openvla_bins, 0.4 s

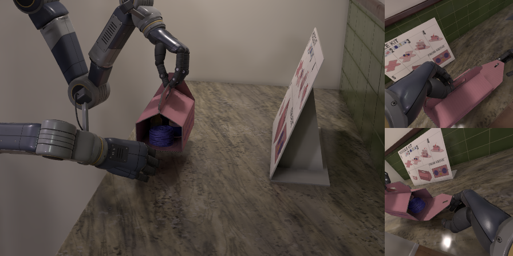R -120 67 1358, 10 23 97, 99 9 -13, 29, tips 15 25 124, 21 69 125, 4 69 125, -13 70 122, -27 71 109. L -57 -112 1530, -7 100 0, -93 -7 37, 0, tips 17 -42 123, 21 -57 125, 5 -52 125, -12 -49 121, -27 -52 110. Base. Camera 1470, 4 -95 -32

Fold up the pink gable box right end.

132 114 149 128 128 128 77 128 128 128 128 128 128 128 128 128 128 128 128 128 128 128 127 150 136 128 128 128 0 126 129 128 128 128 128 128 128 128 128 128 128 128 128 128 128 128 128
